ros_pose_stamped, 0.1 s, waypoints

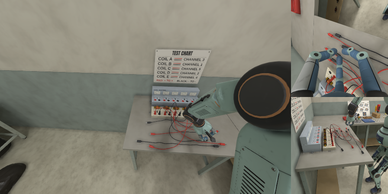R 379 -151 112, -3 -60 -80, 24 77 -59, 15, tips 0 -16 147, 14 8 147, -13 8 147. Base. Camera 56 215 691, 75 5 -66, 6 -100 0
pose: {position: {x: 0.3788, y: -0.1514, z: 0.1121}, orientation: {x: 0.119, y: 0.941, z: -0.316, w: 0.025}}
gripper: {position: 0.0150}
thumb: {thumb_x: 0.0000, thumb_y: -0.0157, thumb_z: 0.1466}
index: {index_x: 0.0135, index_y: 0.0077, index_z: 0.1467}
middle: {middle_x: -0.0132, middle_y: 0.0077, middle_z: 0.1467}
base: {forward: 0.0000, left: 0.0000, turn_left: 0.000}

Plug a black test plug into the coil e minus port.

pose: {position: {x: 0.3640, y: -0.1944, z: 0.0895}, orientation: {x: -0.060, y: 0.931, z: -0.358, w: 0.027}}
gripper: {position: 0.0144}
thumb: {thumb_x: 0.0000, thumb_y: -0.0151, thumb_z: 0.1468}
index: {index_x: 0.0132, index_y: 0.0082, index_z: 0.1470}
middle: {middle_x: -0.0131, middle_y: 0.0077, middle_z: 0.1467}
base: {forward: -0.0004, left: -0.0001, turn_left: 0.000}
